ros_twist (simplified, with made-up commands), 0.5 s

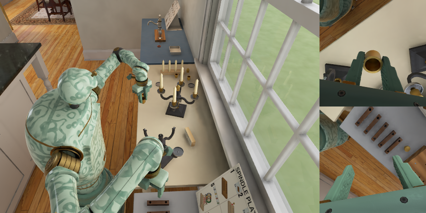R 414 -341 338, 0 0 -100, 83 -56 0, 69. L 380 261 227, 0 2 -100, 73 68 2, 29. Base. Camera 426 -672 1023, 4 74 -68, 100 -5 0

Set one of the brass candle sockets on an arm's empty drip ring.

right_twist: {linear: {x: 0.000, y: 0.000, z: 0.000}, angular: {x: 0.00, y: 0.00, z: 0.00}}
right_gripper: {position: 0.069}
left_twist: {linear: {x: -0.005, y: -0.240, z: 0.009}, angular: {x: 0.01, y: -0.02, z: 1.06}}
left_gripper: {position: 0.000}
cmd_vel: {linear: {x: 0.000, y: 0.000}, angular: {z: 0.000}}
